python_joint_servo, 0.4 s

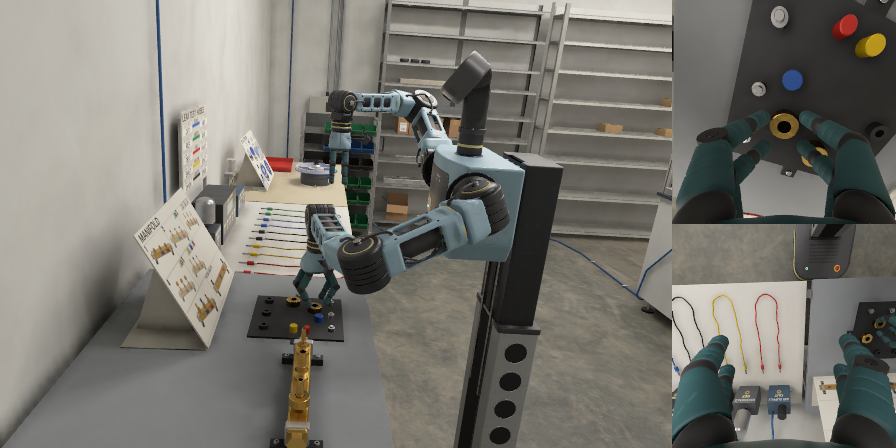R joints -3 119 23 121 -56 90 127, 363 -307 300, 0 0 -100, 0 100 0, 112, tips 19 -66 131, 19 66 131, -19 66 131, -19 -66 131. L joints 66 24 -82 103 -112 93 98, 406 31 43, 0 0 -100, 93 36 0, 30, tips 19 23 131, 19 -23 131, -19 -23 131, -19 23 131. Torso joints 756. Base. Camera 396 1271 639, -2 -95 -30, -100 0 7
right.servo_j([-0.056, 2.072, 0.397, 2.104, -0.978, 1.574, 2.223])
right.gripper.move(0.112)
right.move_thumb(0.019, -0.066, 0.131)
right.move_index(0.019, 0.066, 0.131)
right.move_middle(-0.019, 0.066, 0.131)
right.move_ring(-0.019, -0.066, 0.131)
left.servo_j([1.150, 0.419, -1.434, 1.800, -1.954, 1.620, 1.715])
left.gripper.move(0.030)
left.move_thumb(0.019, 0.023, 0.131)
left.move_index(0.019, -0.023, 0.131)
left.move_middle(-0.019, -0.023, 0.131)
left.move_ring(-0.019, 0.023, 0.131)
torso.move(0.756)
base.move(0.000, 0.000, 0.000)

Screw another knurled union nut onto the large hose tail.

left.servo_j([1.122, 0.417, -1.459, 1.776, -1.988, 1.582, 1.703])
left.gripper.move(0.018)
left.move_thumb(0.019, 0.017, 0.131)
left.move_index(0.019, -0.018, 0.131)
left.move_middle(-0.019, -0.018, 0.131)
left.move_ring(-0.019, 0.019, 0.131)
